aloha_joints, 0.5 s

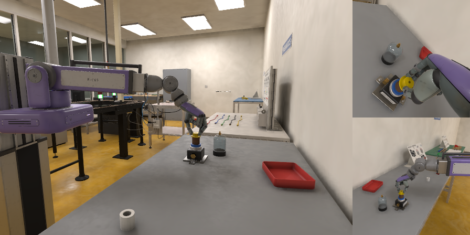R joints -4 86 30 -10 -51 16, 668 30 122, -2 -1 -100, 99 -15 -1, 20, tips 16 30 122, 24 65 123, 6 65 123, -8 28 66, -17 31 58. Torso joints 711. Base. Camera 642 -842 312, -7 99 -14, 100 7 -1
[-0.064, 1.500, 0.030, -0.175, -0.887, 0.278, 0.22, 0.016, 0.030, 0.122, 0.024, 0.065, 0.123, 0.006, 0.065, 0.123, -0.008, 0.028, 0.066, -0.017, 0.031, 0.058, 0.711, 0.000, 0.000, 0.000]

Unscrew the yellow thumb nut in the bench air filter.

[0.125, 1.506, 0.093, 0.599, -1.235, -1.210, 0.04, 0.018, 0.059, 0.109, 0.021, 0.047, 0.118, 0.005, 0.050, 0.117, -0.009, 0.030, 0.063, -0.016, 0.031, 0.058, 0.711, 0.000, 0.000, 0.000]
